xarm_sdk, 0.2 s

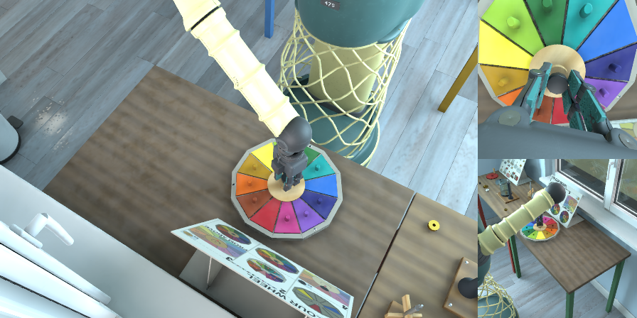R 666 130 874, 0 0 -100, 41 91 0, 30. Camera 1171 336 1977, -39 -28 -88, -53 85 -4
arm.set_servo_cartesian([666.1, 130.1, 874.0, 179.9, 0.2, 155.9])
arm.set_gripper_position(229)

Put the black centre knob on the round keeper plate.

arm.set_servo_cartesian([664.8, 132.2, 871.8, 179.9, 0.1, 130.6])
arm.set_gripper_position(0)
